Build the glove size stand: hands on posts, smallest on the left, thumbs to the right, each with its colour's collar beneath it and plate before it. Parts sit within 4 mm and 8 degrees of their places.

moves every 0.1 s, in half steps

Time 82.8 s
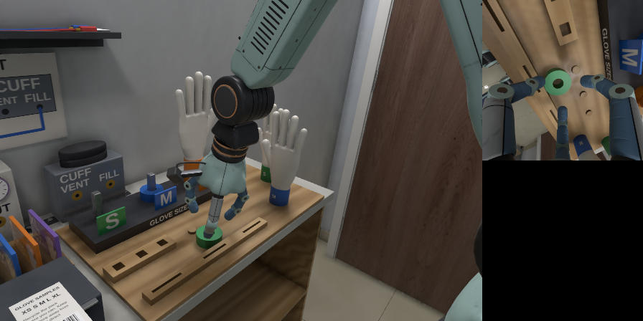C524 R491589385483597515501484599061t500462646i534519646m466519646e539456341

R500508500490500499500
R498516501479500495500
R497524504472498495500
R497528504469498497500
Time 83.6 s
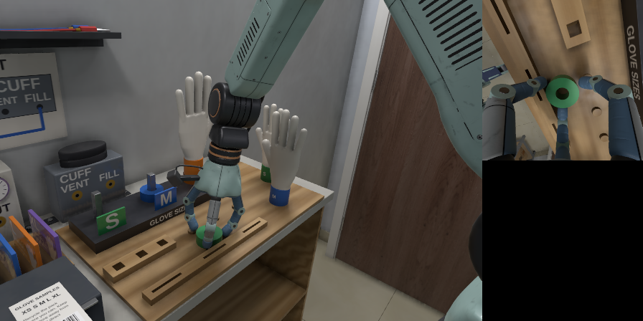C524 R491597384488598488499512599055t500464646i531518646m469518646e533465352

Rt500500501i500500501
Rt500504501i497498501m503498501
Rt500505500
Rt500506500i495497500m505497500
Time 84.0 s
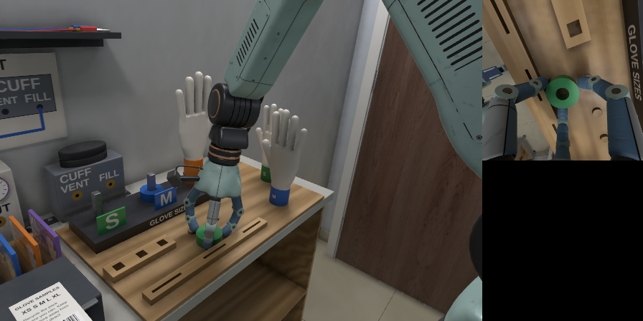C524 R491597384488598487499513599052t500466647i530517647m470517647e532465353

Rt500506500i495497500m505497500
Rt500502499i498499499m502499499
Rt500505498i494496498m507496497
Rt500508496i489494495m512493495
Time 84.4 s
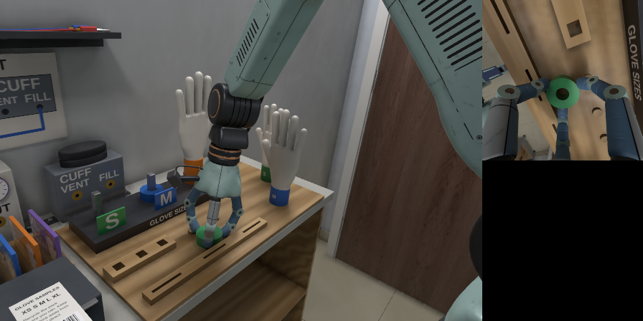C524 R491597384488598487499513599046t500470647i527516647m473516647e532465353

Rt500510497i487493495m514492495
R500494500t500510497
R498472501500502500500
R491450500500504500500
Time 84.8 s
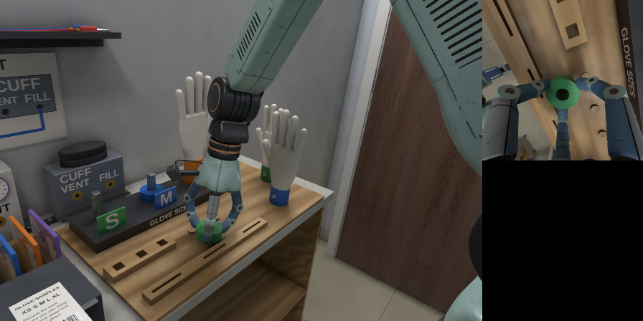C524 R490593385488598488500512599045t500471646i527515646m473516647e533464351

R466438500500508500500
R438434504500514500500
R418442508499516498500
R409452509499516498500
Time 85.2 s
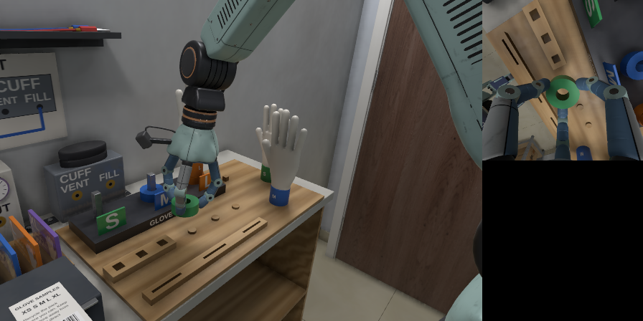C524 R476580386488599489510512599045t500471646i527515646m473516647e534461347

R405458509500516500500
R405462509499514503500
R404468507499514503500
R402474508500516500500
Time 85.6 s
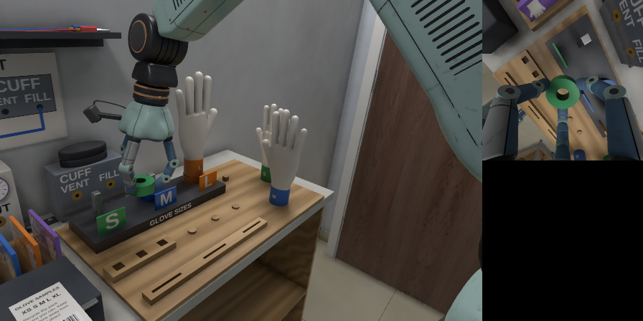C524 R457573388486599490520512597045t500471646i527515646m473516647e526466348

R402480508500516500500
R406490508501514502500
R429512507501512502500
R457530505501510502500
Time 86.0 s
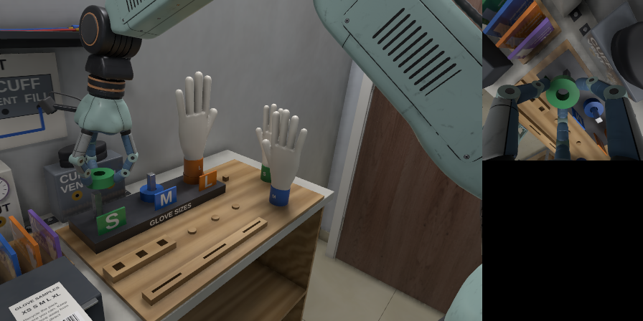C524 R436573390486599492532512594045t500471646i527515646m473516647e515477350

R480524502
R494508501
hold
hold
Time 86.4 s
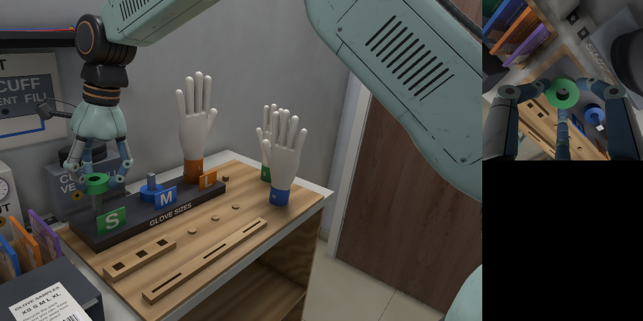C524 R435575390485599493533512594045t500471646i527515646m473516647e513479351

R499506503498508501500
R498514505497516499500
R499518503
R498518501
